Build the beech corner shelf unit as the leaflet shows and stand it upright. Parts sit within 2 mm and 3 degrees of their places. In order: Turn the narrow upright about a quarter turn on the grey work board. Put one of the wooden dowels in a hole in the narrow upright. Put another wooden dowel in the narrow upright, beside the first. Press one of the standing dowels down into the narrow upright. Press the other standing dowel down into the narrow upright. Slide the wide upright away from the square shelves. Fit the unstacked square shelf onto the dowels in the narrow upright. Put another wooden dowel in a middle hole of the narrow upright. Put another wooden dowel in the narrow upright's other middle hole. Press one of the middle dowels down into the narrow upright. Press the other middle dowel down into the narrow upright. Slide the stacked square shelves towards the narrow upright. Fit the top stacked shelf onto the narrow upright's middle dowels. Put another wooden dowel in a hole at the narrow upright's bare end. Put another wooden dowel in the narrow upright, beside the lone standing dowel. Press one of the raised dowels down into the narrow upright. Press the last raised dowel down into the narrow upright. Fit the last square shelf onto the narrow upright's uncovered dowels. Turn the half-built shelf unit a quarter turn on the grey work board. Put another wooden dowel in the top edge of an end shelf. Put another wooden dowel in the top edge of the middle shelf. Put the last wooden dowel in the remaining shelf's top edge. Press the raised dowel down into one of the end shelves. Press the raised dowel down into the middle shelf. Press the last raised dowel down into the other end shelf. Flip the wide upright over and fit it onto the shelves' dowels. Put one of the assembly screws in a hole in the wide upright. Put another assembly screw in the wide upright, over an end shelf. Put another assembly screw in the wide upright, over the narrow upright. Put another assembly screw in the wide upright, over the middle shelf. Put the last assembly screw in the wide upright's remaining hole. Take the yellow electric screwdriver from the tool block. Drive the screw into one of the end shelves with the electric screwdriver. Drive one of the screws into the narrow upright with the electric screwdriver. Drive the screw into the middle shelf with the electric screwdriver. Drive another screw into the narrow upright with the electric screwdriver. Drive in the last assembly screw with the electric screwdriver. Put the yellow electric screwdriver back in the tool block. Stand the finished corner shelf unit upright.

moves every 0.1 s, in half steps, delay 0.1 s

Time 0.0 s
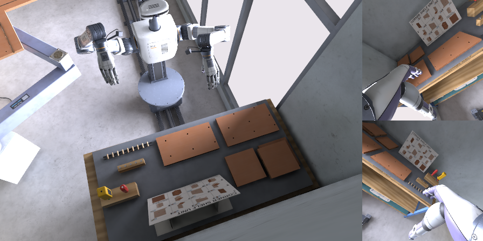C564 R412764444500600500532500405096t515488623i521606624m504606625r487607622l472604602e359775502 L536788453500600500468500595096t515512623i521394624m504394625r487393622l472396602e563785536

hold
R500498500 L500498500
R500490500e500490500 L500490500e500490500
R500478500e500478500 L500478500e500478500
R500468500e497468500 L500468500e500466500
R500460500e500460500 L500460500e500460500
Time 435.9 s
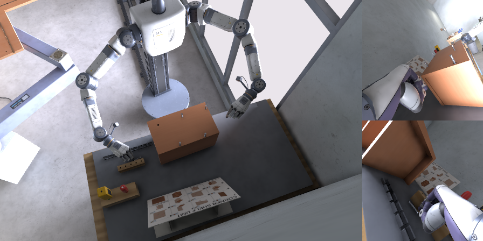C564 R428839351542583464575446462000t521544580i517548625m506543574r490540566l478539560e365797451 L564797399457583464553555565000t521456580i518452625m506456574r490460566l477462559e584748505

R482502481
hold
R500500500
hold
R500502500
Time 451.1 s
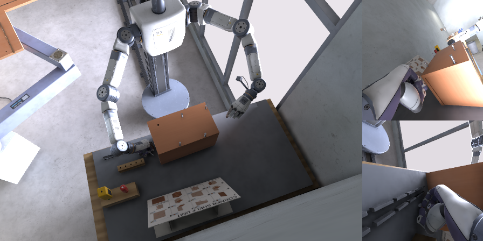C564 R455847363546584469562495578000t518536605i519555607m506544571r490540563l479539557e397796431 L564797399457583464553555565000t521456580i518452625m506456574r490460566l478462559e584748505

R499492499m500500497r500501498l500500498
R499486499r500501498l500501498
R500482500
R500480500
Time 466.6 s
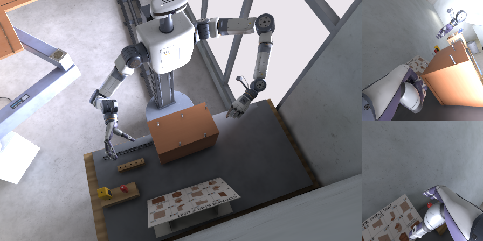C564 R427771341566528430433479428096t515488623i521604625m504606625r487607622l472605602e381824440 L564797399457583464553555565000t521456580i518452625m506456574r490460566l478462559e610738504

R406548432472558483500e610582513
R415556424475556483500
R419556422475554483500
R428560420475552483500e672536456
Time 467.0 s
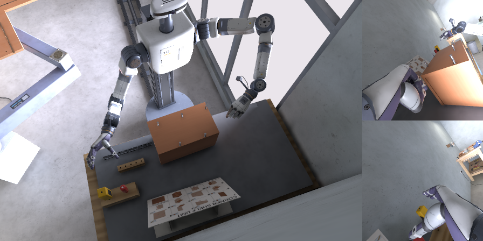C564 R406780326535506406409479465096t515488623i521604625m504606625r487607622l472605602e406839440 L564797399457583464553555565000t521456580i518452625m506456574r490460566l478462559e610738504

R445566417479546487500e662512446
R481562426487526493500e615494452
R509552441494510497500e558490468
R513526468
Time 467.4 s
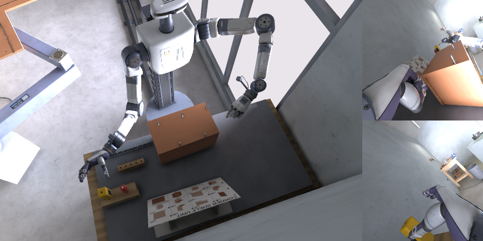C564 R399793311514496401402482487096t515488623i521604625m504606625r487607622l472604602e429840432 L564797399457583464553555565000t521456580i518452625m506456574r490460566l477462559e610738504

R506508489
hold
hold
hold
hold
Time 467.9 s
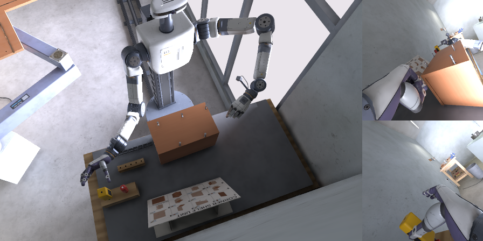C564 R400794310514495401402483487096t515488623i521604625m504606625r487607622l472604602e430840432 L564797399457583464553555565000t521456580i518452625m506456574r490460566l478462559e610738504

R501500499
hold
R503500500
hold
hold
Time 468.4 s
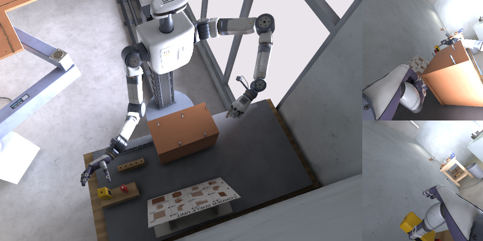C564 R400794309514495401402483487096t515488623i521604625m504606625r487607622l472604602e430840432 L564797399457583464553555565000t521456580i518452625m506456574r490460566l477462559e610738504

R501500496
R507502482
R513506465e517486475
R521508447e512478463
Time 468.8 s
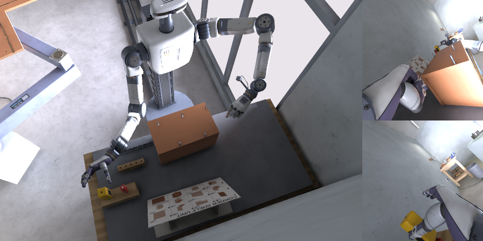C564 R402794306514495401402483487096t515488623i521604625m504606625r487607622l472604602e433838429 L564797399457583464553555565000t521456580i518452625m506456574r490460566l478462559e610738504

R522510437e515470455
R524508438e525466454
R524506444e530468457
R521502452e525470462
